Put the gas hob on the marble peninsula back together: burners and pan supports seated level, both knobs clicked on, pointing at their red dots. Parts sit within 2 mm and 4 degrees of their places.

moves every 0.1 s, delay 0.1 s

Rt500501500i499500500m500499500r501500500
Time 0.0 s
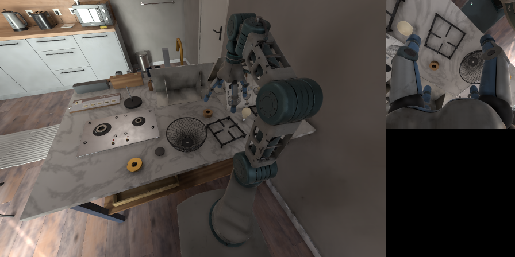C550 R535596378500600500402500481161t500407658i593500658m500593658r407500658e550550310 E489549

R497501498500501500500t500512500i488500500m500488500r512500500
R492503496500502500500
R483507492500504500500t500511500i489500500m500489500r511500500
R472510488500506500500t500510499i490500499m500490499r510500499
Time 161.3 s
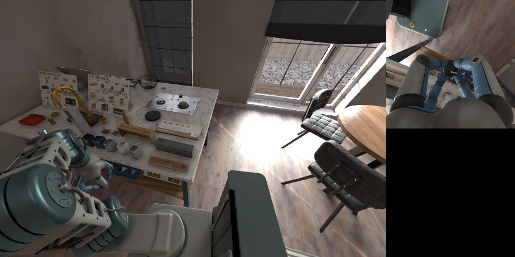C544 R398645316500600500416500554028t500477657i523500657m500524657r477500657e440553262 E417543

Rm499466478 B475499559
Rm499466478 B473498564
Rm499466478 B471498568
Rm499466478 B470498570
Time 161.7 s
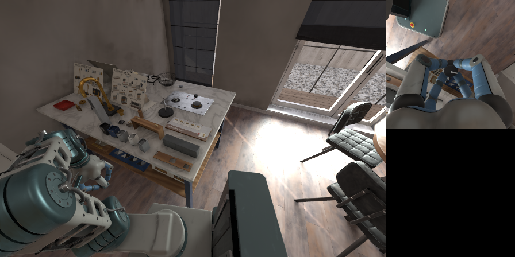C544 R398645316500600500416500554028t500477657i523500657m500524657r477500657e441553262 E417543

R500500500m499466478 B469498573
Rm499466478 B467497577
Rm499466477 B466497579
Rm499466477 B466497579
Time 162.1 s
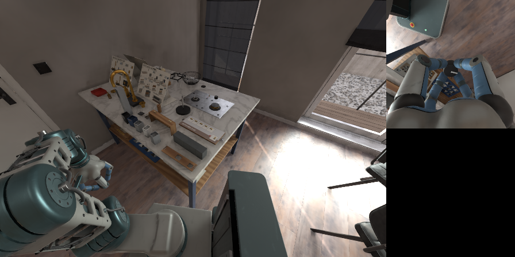C544 R398645316500600500416500554028t500477657i523500657m500524657r477500657e441553262 E417543

Rm499466478 B466497579
Rm499466478 B465497580
Rm499466478 B465497580
Rm499466478 B466497580
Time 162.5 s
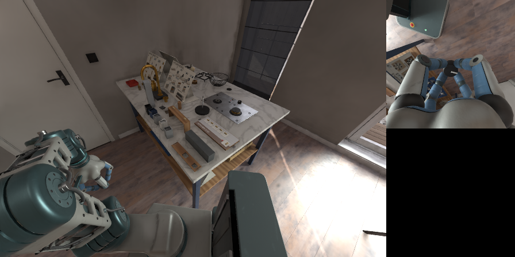C544 R398645316500600500416500554028t500477657i523500657m500524657r477500657e441553262 E417543

Rm499466478 B466497579
Rm499466478 B467497576
Rm499466478 B468497574
Rm499466478 B469497571
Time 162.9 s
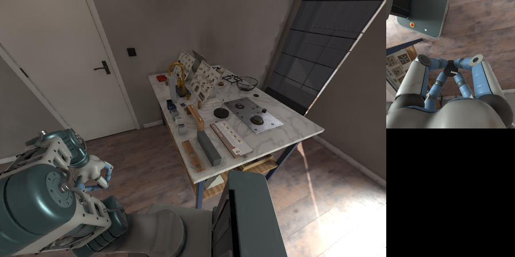C544 R398645316500600500416500554028t500477657i523500657m500524657r477500657e438553263 E417543

Rm499466478 B470498568
Ri467499479m499466478r533499479 B472498564
Ri467499479m499466478r533499479 B474498562
Ri467499479m499466478r533499479 B476498557
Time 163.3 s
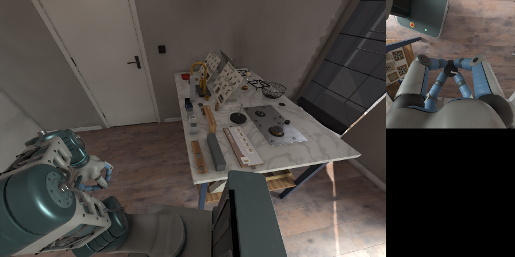C544 R398645316500600500416500554028t500477657i523500657m500524657r477500657e438553263 E417543

Ri467499479m499466478r533499479 B478498551
Ri467499479m498466478r533499479 B480498546
R500500501i467499479m498466478r533499479 B482498541
Ri467499479m498466478r533499479 B485499535
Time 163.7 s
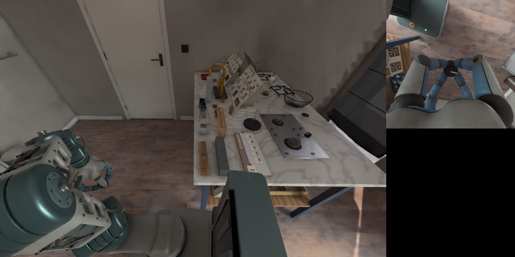C544 R398645316500600500416500554028t500477657i523500657m500524657r477500657e439553263 E417543

Ri467499479m498466478r533499479 B488499529
Ri467499479m498466478r533499479 B490499524
Ri467499479m498466478r533499479 B493499518
Ri467499479m498466478r533499479 B496499511
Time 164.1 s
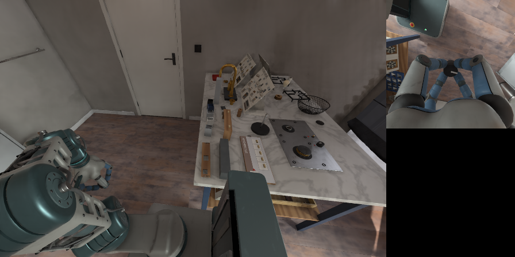C544 R398645316500600500416500554028t500477657i523500657m500524657r477500657e438553263 E417543

R500500501i467499479m498466478r533499479
Ri467499479m498466478r533499479
Ri467499479m498466478r533499479
Rt500518492i467499479m498466478r533499479
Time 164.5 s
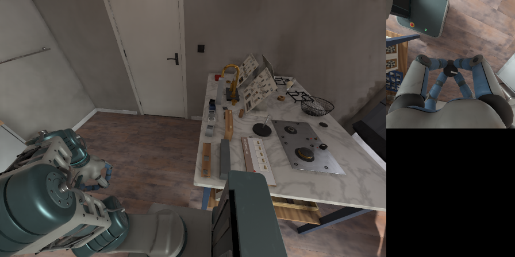C544 R398645317500600500416500554028t500477657i523500657m500524657r477500657e438553263 E417543

Ri467499479m498466478r533499479
Ri467499479m498466478r533499479
Ri467499479m498466478r533499479
Ri467499479m498466478r533499479
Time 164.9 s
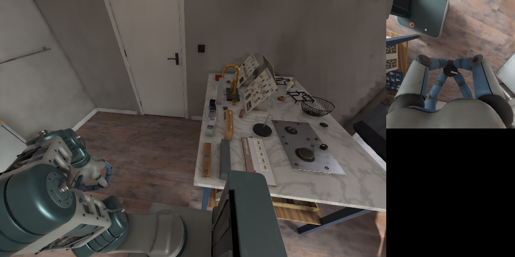C544 R398645317500600500416500554028t500476657i523500657m500523657r477500657e438553263 E417543

Ri467499479m498466478r533499479
Ri467499479m498466478r533499479
Ri467499479m498466478r533499479
Ri467499479m498466478r533499479 B499500500
Ri467499479m498466478r533499479 B495500500
Ri467499479m498466478r533499479 B489500499
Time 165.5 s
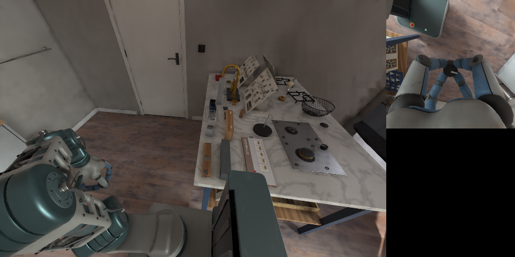C544 R398645317500600500416500554028t500476657i523500657m500523657r477500657e439553263 E417543

Ri467499479m498466478r533499479 B484500497
Ri467499479m498466478r533499479 B479500494
Ri467499479m498466478r533499479 B473500493
Ri467499479m498466478r533499479 B468501492
